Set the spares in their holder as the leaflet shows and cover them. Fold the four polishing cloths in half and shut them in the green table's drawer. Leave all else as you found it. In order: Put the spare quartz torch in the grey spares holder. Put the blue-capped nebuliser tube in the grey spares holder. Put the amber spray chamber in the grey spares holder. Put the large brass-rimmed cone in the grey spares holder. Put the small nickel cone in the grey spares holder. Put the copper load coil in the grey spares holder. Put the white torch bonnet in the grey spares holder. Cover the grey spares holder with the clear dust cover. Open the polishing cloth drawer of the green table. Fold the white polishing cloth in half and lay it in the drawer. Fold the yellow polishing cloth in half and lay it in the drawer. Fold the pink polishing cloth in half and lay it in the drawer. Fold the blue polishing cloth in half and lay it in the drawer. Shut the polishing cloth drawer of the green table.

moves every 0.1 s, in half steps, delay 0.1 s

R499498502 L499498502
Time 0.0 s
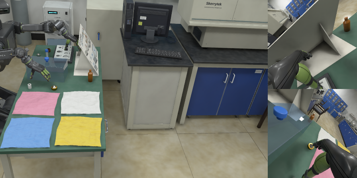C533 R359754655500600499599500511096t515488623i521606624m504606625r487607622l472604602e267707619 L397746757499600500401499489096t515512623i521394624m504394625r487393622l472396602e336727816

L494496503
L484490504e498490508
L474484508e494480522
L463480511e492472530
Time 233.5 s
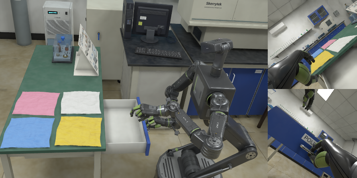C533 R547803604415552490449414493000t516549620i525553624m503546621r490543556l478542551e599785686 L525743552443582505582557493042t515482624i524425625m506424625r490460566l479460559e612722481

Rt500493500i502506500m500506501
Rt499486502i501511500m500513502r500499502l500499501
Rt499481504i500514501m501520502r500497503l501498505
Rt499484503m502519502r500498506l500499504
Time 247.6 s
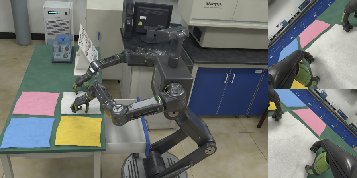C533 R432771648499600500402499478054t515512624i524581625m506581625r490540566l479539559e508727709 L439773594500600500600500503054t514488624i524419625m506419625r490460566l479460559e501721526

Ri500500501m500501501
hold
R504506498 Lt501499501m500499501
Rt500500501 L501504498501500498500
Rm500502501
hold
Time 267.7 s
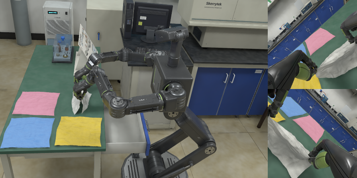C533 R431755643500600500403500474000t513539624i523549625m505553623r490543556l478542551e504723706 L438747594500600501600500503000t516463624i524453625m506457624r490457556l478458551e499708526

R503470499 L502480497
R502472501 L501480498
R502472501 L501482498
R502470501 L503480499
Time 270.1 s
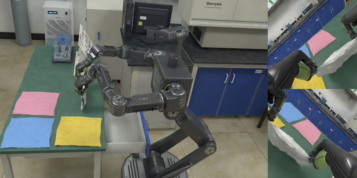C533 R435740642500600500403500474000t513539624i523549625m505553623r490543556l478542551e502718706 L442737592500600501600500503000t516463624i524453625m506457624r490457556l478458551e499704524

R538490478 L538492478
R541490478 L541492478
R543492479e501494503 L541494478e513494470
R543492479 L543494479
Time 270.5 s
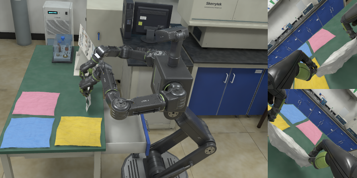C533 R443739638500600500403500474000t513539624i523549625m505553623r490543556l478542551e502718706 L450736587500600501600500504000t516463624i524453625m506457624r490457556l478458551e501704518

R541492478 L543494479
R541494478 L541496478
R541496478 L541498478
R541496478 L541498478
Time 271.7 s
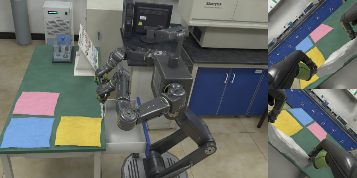C533 R469739624499600500403499474000t513539624i523549625m505553623r490543556l478542551e499718702 L476736574500600501600500503000t516463624i524453625m506457624r490457556l478458551e510705501

R542506480e489500487 L539506481
R541512482 L536512482
R538516483 L535518483
R529526487 L529528487
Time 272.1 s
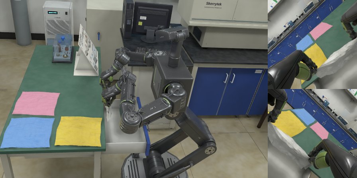C533 R478741620499600500403499474000t513539624i523549625m505553623r490543556l478542551e497719699 L484739570500600501600500504000t516463624i524453625m506457624r490457556l478458551e514706496

R521536492 L518536492
R515540495 L512540495
R511542497 L510542499
R508542498 L508542498
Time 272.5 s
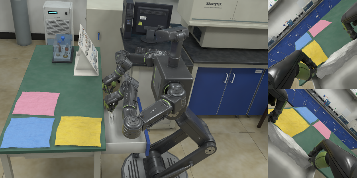C533 R481749618500600500403500474000t513539624i523549625m505553623r490543556l478542551e497724697 L488747568501600501600499503000t516463624i524453625m506457624r490457556l478458551e517710493

R505542499 L506540497
R504542500 L504542498
R504544500 L502542501
R502544501 L502542501e507520500
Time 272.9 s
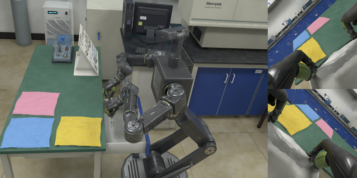C533 R482759618500600500403500474000t513539624i523549625m505553623r490543556l478542551e500729699 L489757568501600500600499503000t516463624i524453625m506457624r490457556l478458551e519716492

R500542500 L502542501e508518498
R500542500 L500542500e508520498
R502542501 L500542500
R502538501 L500538500
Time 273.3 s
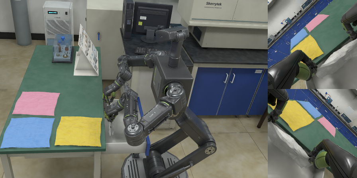C533 R482769618500600500403500474000t513539624i523549625m505553623r490543556l478542551e504734700 L488767568501600500600499503000t516463624i524453625m506457624r490457556l478458551e521721492

R500532500 L500530500
R500524500 L501522498
R500516500 L501516498
L500508500
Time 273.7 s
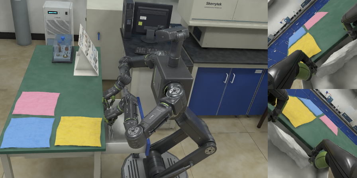C533 R482776618500600500403500474000t513539624i523549625m505553623r490543556l478542551e506737701 L488773568501600500600499503000t516463624i524453625m506457624r490457556l478458551e522725492

hold
R503498499
hold
hold
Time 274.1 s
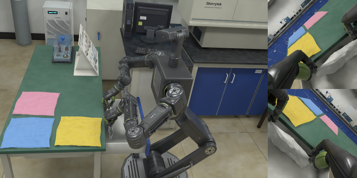C533 R482776618500600500403500474000t513539624i523549625m505553623r490543556l478542551e507737701 L488774568501600500600499503000t516463624i524453625m506457624r490457556l478458551e523726492

hold
R502498501
L502498501
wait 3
R502500501
R504502500 L504502500
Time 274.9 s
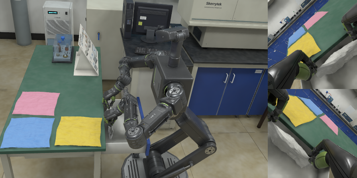C533 R482776618500600500403500474000t513539624i523549625m505553623r490543556l478542551e507738701 L488774568501600500600499503000t516463624i524453625m506457624r490457556l478458551e523726492

R506504501 L508504502
R509504501 L508506502
R509504501 L509506501
R509504501 L509506501
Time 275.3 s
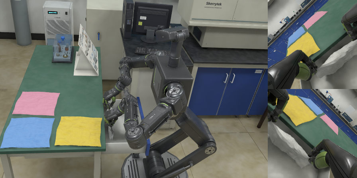C533 R483777618500600500403500474000t513539624i523549625m505553623r490543556l478542551e507738701 L489775568501600500600499503000t516463624i524453625m506457624r490457556l478458551e523726493

R509504501 L511506502
R509506501 L511508502
R509506501e499496502 L509506501
R509504501e499496502 L509506501
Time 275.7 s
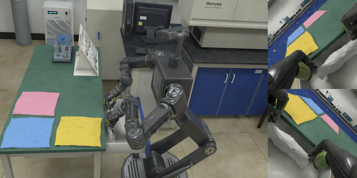C533 R484779619500600500403500474000t513539624i523549625m505553623r490543556l478542551e508739701 L491777569501600500600499503000t516463624i524453625m506457624r490457556l478458551e523728493

R509504501 L511506502
R511506502 L511506502
R511504502 L511506502
R511504502 L511506502
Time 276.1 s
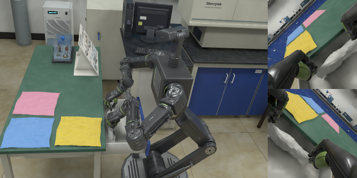C533 R486780619500600500403500474000t513539624i523549625m505553623r490543556l478542551e509739702 L493779569501600500600499503000t516463624i524453625m506457624r490457556l478458551e524729493

R509504501 L511504502
R509504501 L509504501
R510504499 L509506501
R509504501 L511506502
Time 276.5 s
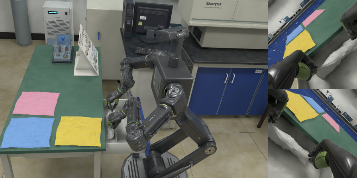C533 R487782619500600500403500474000t513539624i523549625m505553623r490543556l478542551e509740702 L494780569501600500600499503000t516463624i524453625m506457624r490457556l478458551e524730493

R509504501 L511504502
R511504502 L511504502
R511504502 L512506500e500500500
R511504502 L512506500
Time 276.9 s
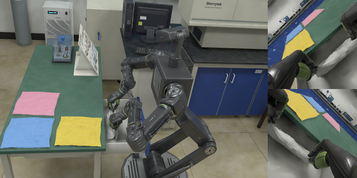C533 R489783619500600500403500474000t513539624i523549625m505553623r490543556l478542551e510741702 L496782569501600500600499503000t516463624i524453625m506457624r490457556l478458551e525732493

R509504501 L509504501
R509504501 L511504502
R509504501 L511506502
R511504502 L511506502
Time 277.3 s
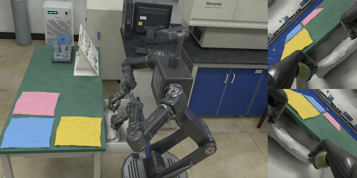C533 R491784619500600500403500474000t513539624i523549625m505553623r490543556l478542551e511742702 L498783570501600500600499503000t516463624i524453625m506457624r490457556l478458551e525732493

R509504501 L511506502502500501500
R509506501 L511504502
R510506499 L510506499
R509504501 L510506499
